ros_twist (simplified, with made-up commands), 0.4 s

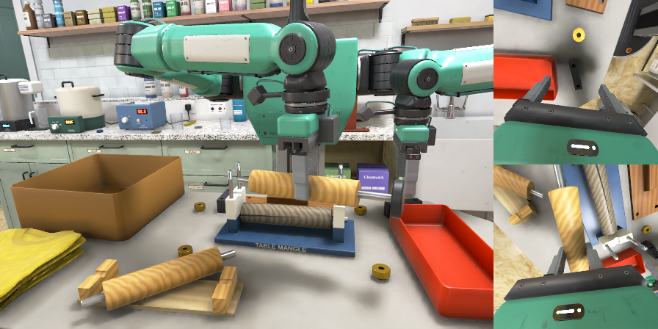R 627 30 142, -2 2 -100, -94 33 2, 40. L 420 233 83, -1 0 -100, -99 10 1, 97. Base. Camera 1138 32 334, -94 -18 -29, -17 98 -5

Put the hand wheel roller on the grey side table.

right_twist: {linear: {x: 0.087, y: 0.027, z: -0.170}, angular: {x: 0.02, y: 0.02, z: -0.21}}
right_gripper: {position: 0.029}
left_twist: {linear: {x: 0.000, y: 0.000, z: 0.000}, angular: {x: 0.00, y: 0.00, z: 0.00}}
left_gripper: {position: 0.097}
cmd_vel: {linear: {x: 0.000, y: 0.000}, angular: {z: 0.000}}
